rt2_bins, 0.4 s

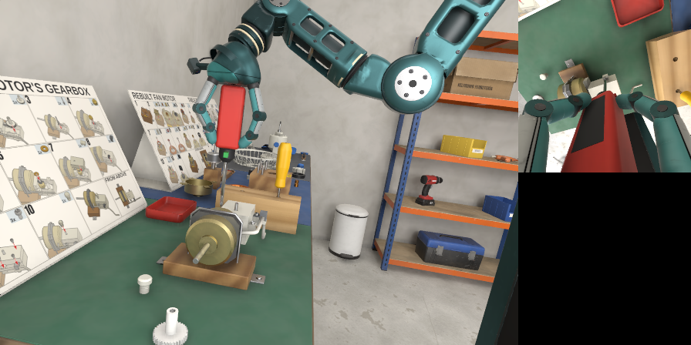R 502 -39 1011, 0 3 -100, -81 -59 -1, 40, tips 0 -28 152, 21 12 151, -27 16 152. Camera 408 562 1077, 5 -98 -20, -99 -7 13

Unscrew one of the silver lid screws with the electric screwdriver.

0 128 128 112 128 128 128 213 128 128 128 128 128 129 128 128 129
